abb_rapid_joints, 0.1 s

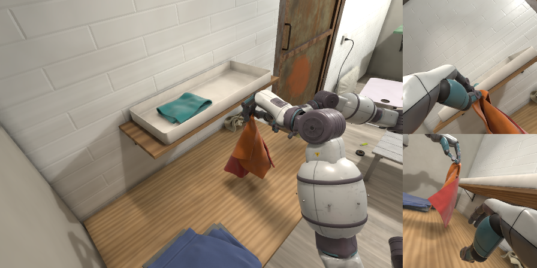R joints 39 49 -1 119 74 -43 -5, 708 -275 153, 40 46 -79, 74 34 58, 69, tips 21 13 153, 30 103 154, 6 103 154. L joints 85 22 -27 116 32 -71 18, 814 13 415, 61 -29 -74, -63 40 -67, 0, tips 51 -60 147, 36 -69 155, 7 -57 149. Torso joints 374. Base. Camera 689 638 844, 36 -71 -61, -92 -37 -11
T_ROB_R: MoveAbsJ [38.9,49.3,-0.5,118.8,74.3,-43.1,-4.9], vmax, fine, tool0;
T_ROB_R: g_MoveTo 69.4;
T_ROB_R: Set_thumb [21.2,13.1,153.2];
T_ROB_R: Set_index [30.0,102.9,154.5];
T_ROB_R: Set_middle [5.8,102.9,154.4];
T_ROB_L: MoveAbsJ [85.4,21.6,-26.5,116.0,31.9,-70.7,18.0], vmax, fine, tool0;
T_ROB_L: g_MoveTo 0.0;
T_ROB_L: Set_thumb [51.3,-60.4,146.7];
T_ROB_L: Set_index [35.9,-69.4,155.4];
T_ROB_L: Set_middle [6.5,-56.7,149.3];
Set_torso [374.2];
Set_base [0.0,0.0,0.0];

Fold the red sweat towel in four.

T_ROB_R: MoveAbsJ [38.2,48.6,-0.8,119.9,73.2,-40.6,-8.9], vmax, fine, tool0;
T_ROB_R: g_MoveTo 67.6;
T_ROB_R: Set_thumb [21.2,14.0,153.2];
T_ROB_R: Set_index [29.9,102.8,154.5];
T_ROB_R: Set_middle [5.8,102.0,154.4];
T_ROB_L: MoveAbsJ [85.3,20.8,-26.9,116.3,28.9,-71.5,19.6], vmax, fine, tool0;
T_ROB_L: Set_thumb [26.5,-79.9,138.8];
T_ROB_L: Set_index [29.1,-45.8,144.1];
T_ROB_L: Set_middle [6.5,-56.8,149.4];
Set_base [-0.1,0.0,0.0];
